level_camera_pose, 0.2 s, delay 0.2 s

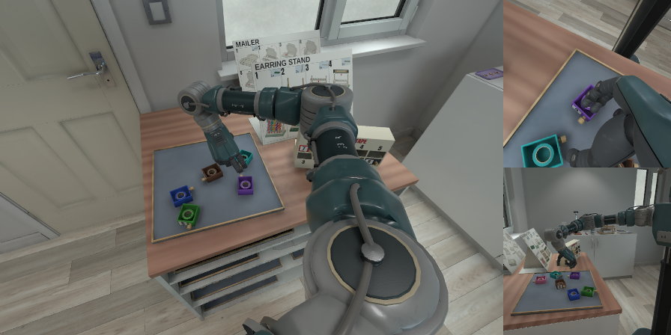R -45 502 496, 22 91 36, 39 25 -88, 59, tips 15 10 124, 24 84 125, 6 84 125, -10 40 66, -21 39 59. Base. Head -50 48. Camera 1420, 0 74 67, 100 0 0
R489625374522591536539525412059t500500500i500500500m500500500r500500500l500500500 B500500500 E500500

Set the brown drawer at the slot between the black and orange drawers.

R466632372539588527551503414059
